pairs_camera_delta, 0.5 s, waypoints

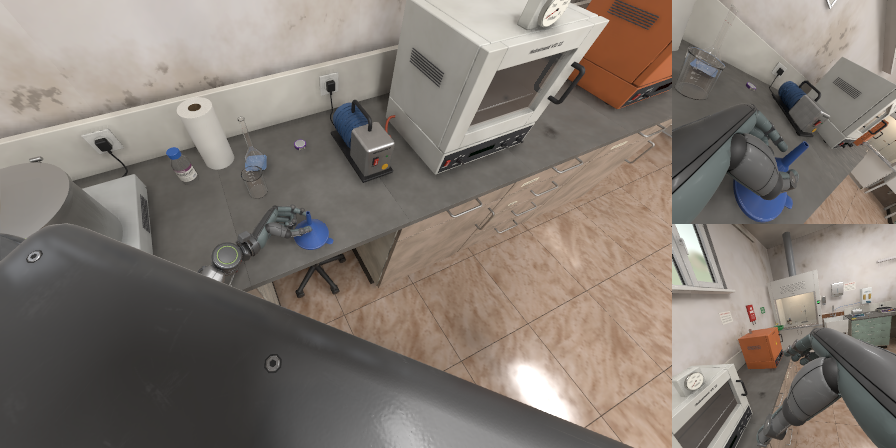R 602 -174 285, -5 -35 94, 92 -39 -10, 114, tips 18 -13 147, 25 124 148, 5 125 149, -15 125 145, -33 123 122. L -91 -8 819, 95 2 31, 15 84 -53, 19, tips 18 -29 147, 18 -81 149, 7 -52 88, -12 -47 78, -25 -47 71. Camera 752, 0 -53 -85

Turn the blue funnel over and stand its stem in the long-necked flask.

R: position x=+0 y=+0 z=+0 rotation rx=+0.0 ry=+0.0 rz=+0.0 | L: position x=+4 y=+0 z=+2 rotation rx=-0.1 ry=+0.0 rz=+0.0 grip=+1 thumb thumb_x=+0 thumb_y=+0 thumb_z=+0 index index_x=+0 index_y=-1 index_z=+0 middle middle_x=+0 middle_y=+0 middle_z=+0 ring ring_x=+0 ring_y=+0 ring_z=+0 little little_x=+0 little_y=+1 little_z=-1
